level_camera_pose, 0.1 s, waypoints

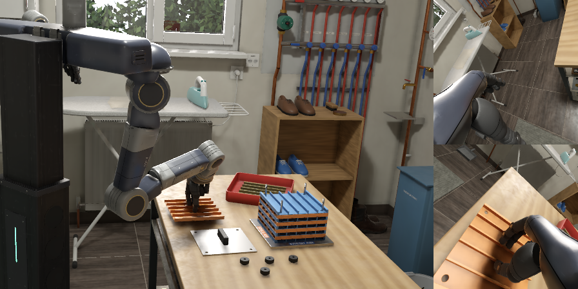R -31 712 1732, 0 100 0, -26 0 97, 29, tips 15 24 124, 24 68 125, 6 68 125, -9 40 60, -21 39 54. L -501 382 1976, 0 100 0, -54 0 -84, 96, tips 15 12 123, 21 -106 124, 4 -106 125, -13 -107 122, -28 -104 102. Base. Camera 746, 2 28 96, 100 -6 0
R492678683500600500474500597029t500500500i500500500m500500500r500500500l500500500 L375596744500600500446500416096t500500500i500500500m500500500r500500500l500500500 B500500500

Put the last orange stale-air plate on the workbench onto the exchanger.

R492675683500600500475500597015t501519495i499491498m500493498r500500498
